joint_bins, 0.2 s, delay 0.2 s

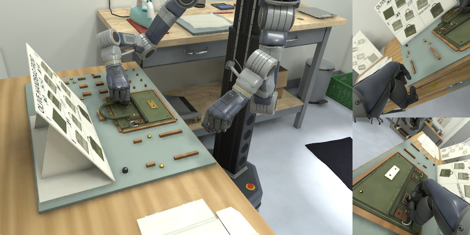R joints 43 39 -57 91 61 -85 -45, 482 -126 23, 0 -1 -100, 35 94 -1, 2, tips 16 36 106, 18 61 107, 6 45 70, -10 41 62, -22 41 56. L joints 40 15 -17 121 27 -102 -24, 418 271 75, 0 0 -100, -97 26 0, 10, tips 18 -29 107, 17 -65 108, 7 -43 74, -10 -40 66, -21 -39 60. Torso joints 553. Base. Camera 1077 736 640, -60 -58 -55, -72 70 4

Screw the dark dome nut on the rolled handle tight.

128 128 128 128 128 128 128 19 121 129 128 135 126 128 128 128 128 128 128 128 128 128 128 128 128 128 128 128 128 128 28 128 128 128 128 128 128 128 128 128 128 128 128 128 128 128 128 128 128 128
